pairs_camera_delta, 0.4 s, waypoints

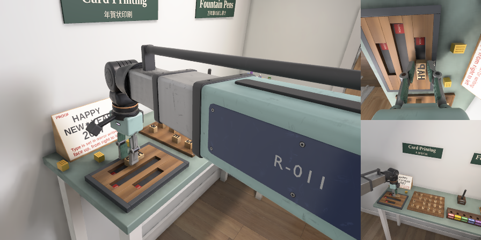R -144 99 673, -4 90 44, -78 -31 54, 30. Base. Camera 434, 5 -89 -44

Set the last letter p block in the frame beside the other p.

position x=+54 y=-40 z=+32 rotation rx=+0.1 ry=-0.9 rz=+0.2 grip=+5 | base forward=+0 left=+0 turn_left=+0.0
